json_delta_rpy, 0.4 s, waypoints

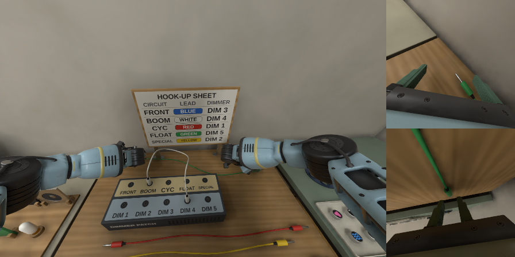R 548 -362 40, 6 -79 -61, 100 8 0, 31. L 658 301 41, 57 47 -67, 64 -77 0, 110. Base. Camera 161 -7 600, 80 -7 -60, -8 -100 0

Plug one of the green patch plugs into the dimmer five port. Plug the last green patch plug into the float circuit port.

{"right": {"position": {"x": -0.1, "y": -0.1, "z": -27.0}, "rotation": {"roll": 0.1, "pitch": -0.1, "yaw": 0.1}}, "left": {"position": {"x": 1.0, "y": -21.3, "z": -25.8}, "rotation": {"roll": 0.0, "pitch": -0.1, "yaw": 0.0}}, "base": {"forward": -0.1, "left": 0.0, "turn_left": 0.0}}
